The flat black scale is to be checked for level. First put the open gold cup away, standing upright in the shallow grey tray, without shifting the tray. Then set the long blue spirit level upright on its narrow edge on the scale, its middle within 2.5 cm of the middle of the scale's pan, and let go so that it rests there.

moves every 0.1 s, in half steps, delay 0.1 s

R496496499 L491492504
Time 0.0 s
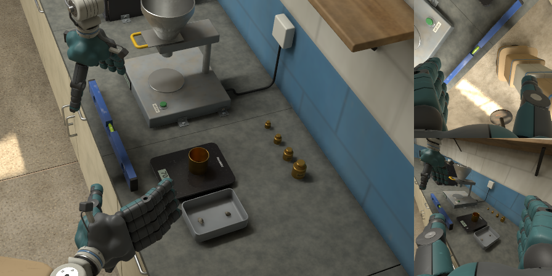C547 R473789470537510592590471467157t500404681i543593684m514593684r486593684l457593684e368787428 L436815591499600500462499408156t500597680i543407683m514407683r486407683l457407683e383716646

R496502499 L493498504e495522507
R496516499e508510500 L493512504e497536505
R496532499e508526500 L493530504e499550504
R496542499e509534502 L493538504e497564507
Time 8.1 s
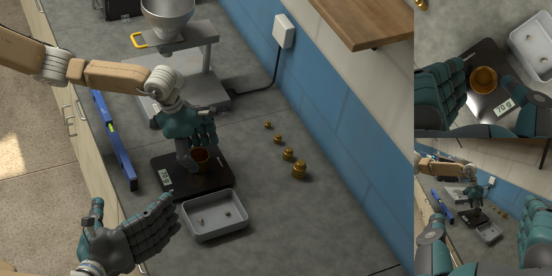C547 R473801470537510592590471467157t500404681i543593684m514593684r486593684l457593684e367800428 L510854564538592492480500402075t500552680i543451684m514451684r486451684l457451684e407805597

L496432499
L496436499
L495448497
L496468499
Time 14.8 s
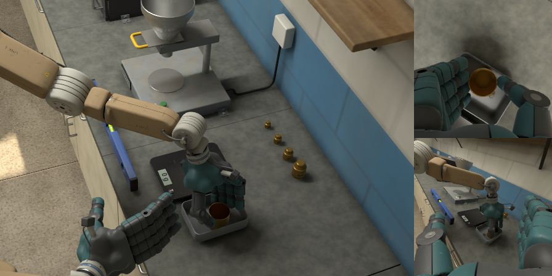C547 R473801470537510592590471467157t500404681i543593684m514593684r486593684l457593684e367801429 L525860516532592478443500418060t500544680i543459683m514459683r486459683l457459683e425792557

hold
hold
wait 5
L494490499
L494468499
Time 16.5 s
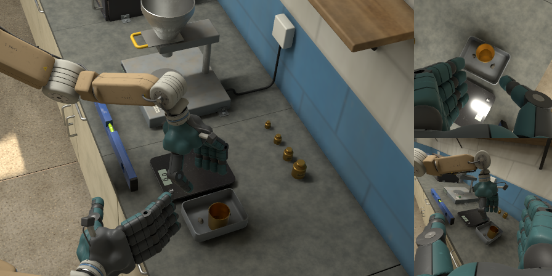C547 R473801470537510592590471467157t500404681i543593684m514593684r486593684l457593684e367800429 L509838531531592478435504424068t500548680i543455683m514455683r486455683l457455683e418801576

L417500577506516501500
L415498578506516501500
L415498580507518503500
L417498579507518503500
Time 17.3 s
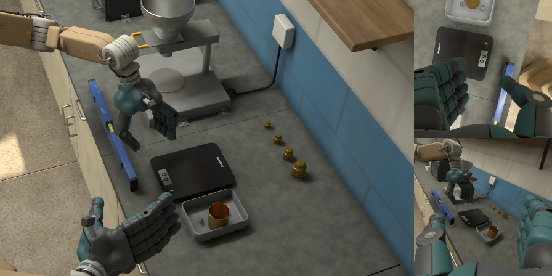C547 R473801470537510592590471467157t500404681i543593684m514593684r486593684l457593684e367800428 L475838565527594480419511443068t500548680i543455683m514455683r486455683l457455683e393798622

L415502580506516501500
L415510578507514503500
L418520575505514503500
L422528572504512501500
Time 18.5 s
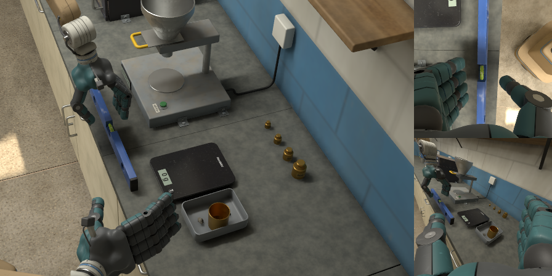C547 R473801470537510592590471467157t500404681i543593684m514593684r486593684l457593684e368800428 L442848597523596482410514459068t500548680i543455683m514455683r486455683l457455683e376733650

L512524497502502498500t500492500i500508500m500508500r500508500l500508500
L513538495t500488500i500512500m500512500r500512500l500512500
L511546495t500493500i500506500m500506500r500506500l500506500
L509550494i500501500m500501500r500501500l500501500
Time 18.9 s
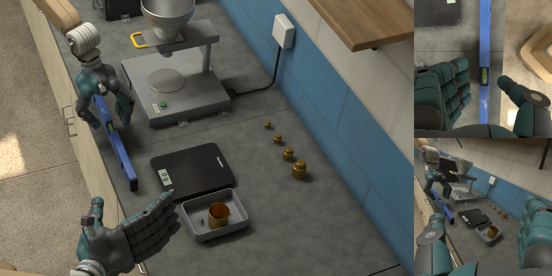C547 R473801470537511592590471467157t500404681i543593684m514593684r486593684l457593684e368800428 L445855597523596482410514460054t500542680i543463684m514463684r486463684l457463684e368756653

L503544495i500502500m500502500r500502500l500502500
L500532498t500496500i500504500m500504500r500504500l500504500
L496514499
Lt500495500i500503500m500503500r500503500l500503500
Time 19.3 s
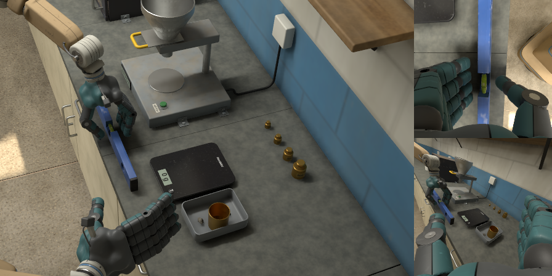C547 R473801469537510592590471467157t500404681i543593684m514593684r486593684l457593684e368800428 L446865596523596482410514460048t500539680i543466683m514466683r486466683l457466683e363778649

Lt500496500
Lt500498500
L498496500t500497500i500502500m500502500r500502500l500502500
Li500503500m500503500r500503500l500503500
Lt500493500i500508500m500508500r500508500l500508500
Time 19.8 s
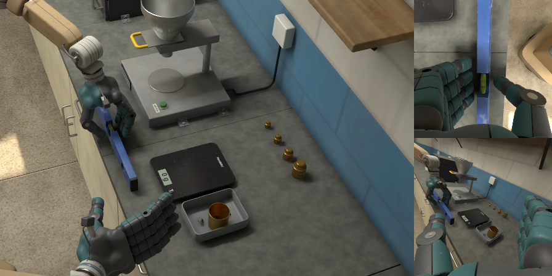C547 R473801470537510592590471467157t500404681i543593684m514593684r486593684l457593684e368800428 L446865596523596482410514460041t500535680i543468683m514468683r486468683l457468683e362779649

Lt500489500i500512500m500512500r500512500l500512500
Lt500489500i500512500m500512500r500512500l500512500
Lt500489500i500510500m500510500r500510500l500510500
Lt500494500i500505500m500505500r500505500l500505500
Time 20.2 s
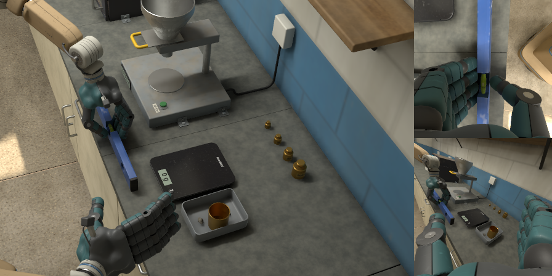C547 R473801470537510592590471467157t500404681i543593684m514593684r486593684l457593684e368800428 L446865596523596482410514460021t500527680i543480683m514480683r486480683l457480683e362779649

Lt500496498i500501499m500501499r500501499l500501499
Lt500487494i500505497m500505497r500505497l500505497
Lt500477490i500510496m500510496r500510496l500510496
Lt500476489i500511496m500511496r500511496l500511496
hold
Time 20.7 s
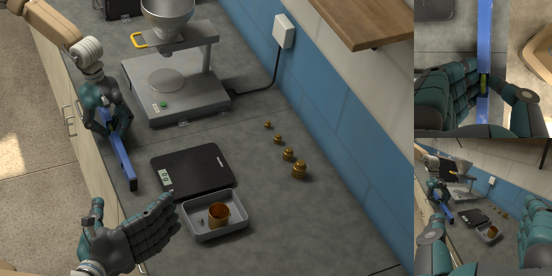C547 R473801470537510592590471467157t500404681i543593684m514593684r486593684l457593684e368800428 L446865596523596482410514459016t500524679i543482683m514482683r486482683l457482683e362779649

L498488498
L498472498
L500452498
L511434494500496500500
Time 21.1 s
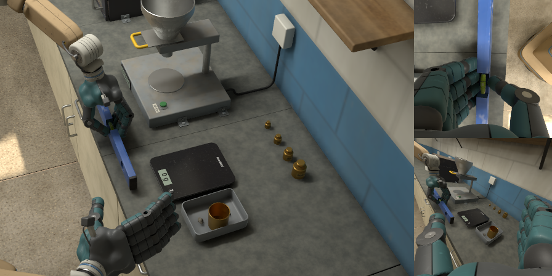C547 R473801470537510592590471467157t500404681i543593684m514593684r486593684l457593684e368800428 L446862596523596482410515459016t500524679i543482683m514482683r486482683l457482683e363776650

L527426484500490500500
L555440472500482500500
L578462463500474500500
L591482456500468500500
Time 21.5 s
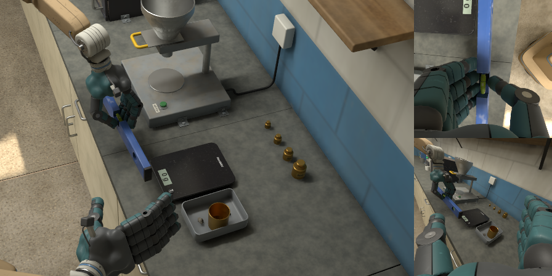C547 R473801469537510592590471467157t500404681i543593684m514593684r486593684l457593684e368800428 L455850591525596485414514451016t500524679i543482683m514482683r486482683l457482683e371768650

L592490453500466498500
L592492451500464498500
L590492452500464498500
L589494450500464498500
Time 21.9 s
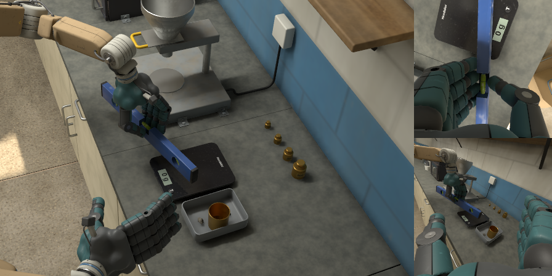C547 R474801470538511592590471467157t500404681i543593684m514593684r486593684l457593684e367800428 L476849582527596491429513430016t500523679i543482683m514482683r486482683l457482683e385794632

L591494449502464498500
L592492451502468498500
L590494452500472498500
L584496455499478496500
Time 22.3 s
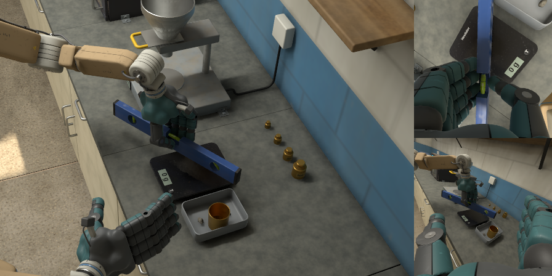C547 R474801469538511592590471467157t500404681i543593684m514593684r486593684l457593684e367800428 L496849572528596498449513415016t500523679i543482683m514482683r486482683l457482683e401804608

L573502460501486496500
L551512471
L527520482502498498500
L508512492
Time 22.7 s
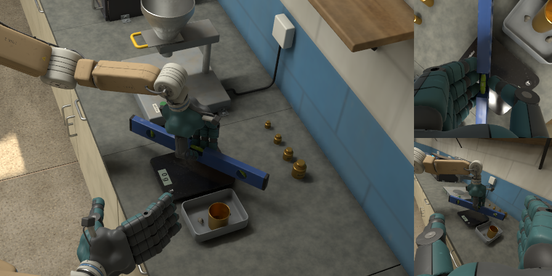C547 R474801469538511592590471467157t500404681i543593684m514593684r486593684l457593684e367801428 L511852564528596501457514411016t500523679i543482683m514482683r486482683l457482683e413802590

hold
hold
hold
L497506497
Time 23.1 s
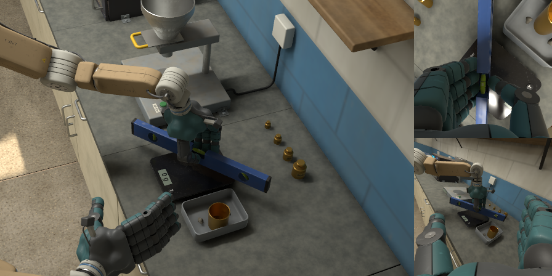C547 R473801470537510592590471467157t500404681i543593684m514593684r486593684l457593684e367801428 L512854564529596501457514411016t500523679i543482683m514482683r486482683l457482683e414802588

L497516497
L496520499
L496516499
L494512499
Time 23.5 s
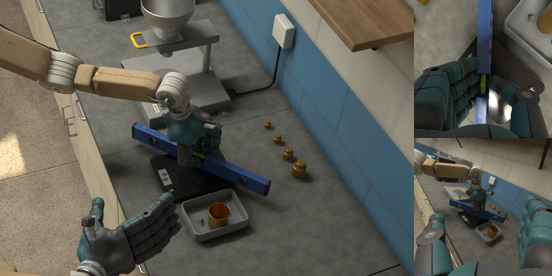C547 R474801470537510592590471467157t500404681i543593684m514593684r486593684l457593684e367800428 L512859564529596501457514411016t500523679i543482683m514482683r486482683l457482683e413803587

L495504497500502498500
L496498499
hold
hold
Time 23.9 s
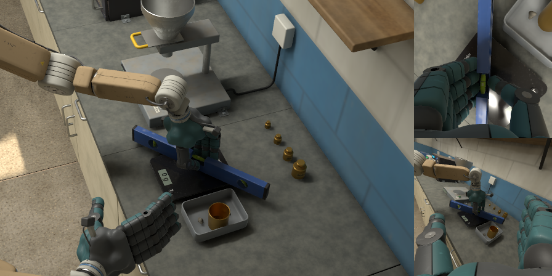C547 R473801470537510592590471467157t500404681i543593684m514593684r486593684l457593684e367800428 L512861563530596501456514411016t500523679i543482683m514482683r486482683l457482683e412804587

hold
L496496499
L496500499
hold
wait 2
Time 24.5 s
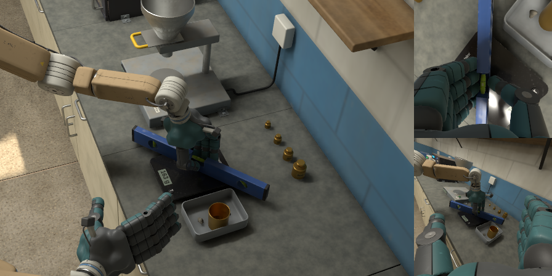C547 R473801470537510592590471467157t500404681i543593684m514593684r486593684l457593684e367800428 L512862563529596501456514411016t500523679i543482683m514482683r486482683l457482683e412804587

L498496500t500488496i500506498m500506498r500506498l500505498
L498494500t500499500i500501500m500501500r500501500l500501500
Lt500501500i500499500m500499500r500499500l500499500
L496494499t500501500i500498500m500498500r500498500l500498500
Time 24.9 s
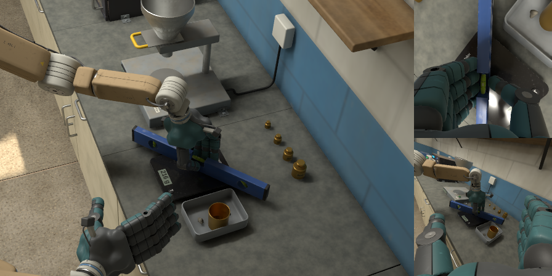C547 R473801470537510592590471467157t500404681i543593684m514593684r486593684l457593684e367800428 L512862563529596501456514411017t500524679i543481683m514481683r486481683l457481683e412804587

Lt500501500i500497500m500497500r500497500l500497500
Lt500502500i500497500m500497500r500497500l500497500
Lt500510500i500490500m500490500r500490500l500490500
Lt500512500i500488500m500488500r500488500l500488500
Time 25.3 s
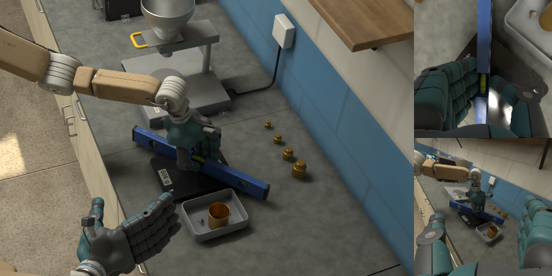C547 R473801470537510592590471467157t500404681i543593684m514593684r486593684l457593684e367800428 L512861563530596501456514411022t500526680i543478683m514478683r486478683l457478683e412804587

Lt500509500
Lt500506500i500494500m500494500r500494500l500494500
hold
hold
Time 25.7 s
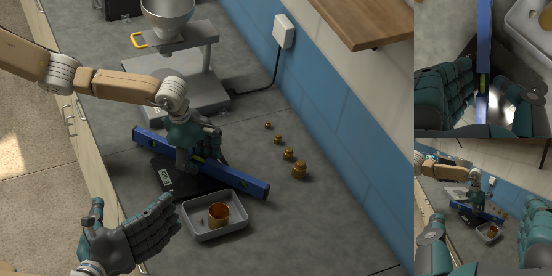C547 R473801470537510592590471467157t500404681i543593684m514593684r486593684l457593684e367800428 L512861563530596501456514411043t500536680i543467684m514467684r486467684l457467684e412804587

hold
hold
hold
hold
L496484499
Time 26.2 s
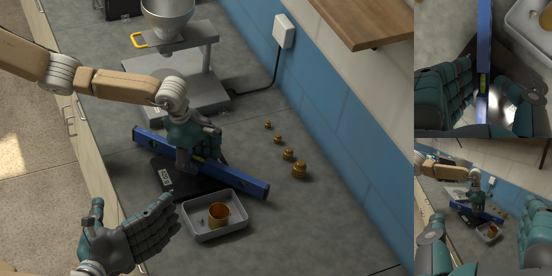C547 R473801470537510592590471467157t500404681i543593684m514593684r486593684l457593684e367800428 L512861563530596501456514411045t500537680i543466684m514466684r486466684l457466684e412804587

L496464499
L494440499
L489420498
L475414499
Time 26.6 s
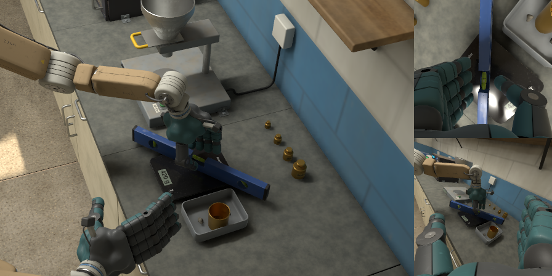C547 R473801470537510592590471467157t500404681i543593684m514593684r486593684l457593684e367800428 L511855563530595501456515411045t500537680i543466684m514466684r486466684l457466684e413803588

L457416501
L443428500
L436440499
L443454500
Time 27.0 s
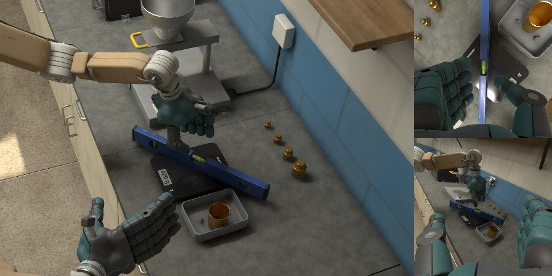C547 R473801470537510592590471467157t500404681i543593684m514593684r486593684l457593684e367800428 L504838563530595501456515411045t500537680i543466684m514466684r486466684l457466684e412801596

L453464500
L467476499
hold
hold
